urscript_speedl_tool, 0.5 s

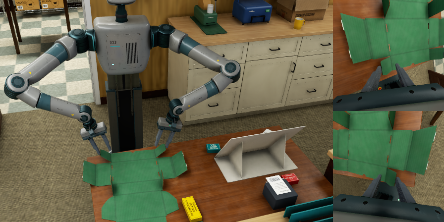R -315 1265 1420, 29 95 4, -94 30 -16, 53. L -1 1266 1474, -29 95 -5, -94 -30 -16, 52. Base. Camera 1339, 1 58 82, 100 -2 0

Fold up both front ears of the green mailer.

speedl(in_tool([-0.002, -0.123, 0.090, 0.08, 0.00, 0.00]), a=5) # right
rq_move(153) # right
speedl(in_tool([-0.001, 0.122, 0.090, -0.08, -0.01, 0.01]), a=5) # left
rq_move(154) # left
set_base([0.000, 0.000, 0.000])
